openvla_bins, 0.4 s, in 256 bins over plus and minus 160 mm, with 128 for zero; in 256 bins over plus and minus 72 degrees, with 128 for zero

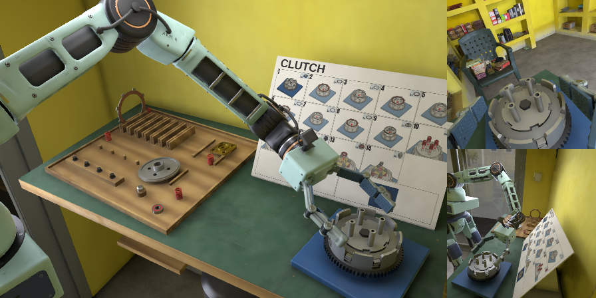R 255 131 712, 58 67 -46, -80 36 -47, 121. Base. Camera 610, -6 -84 -54

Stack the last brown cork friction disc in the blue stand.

114 101 127 131 126 129 248 128 128 128
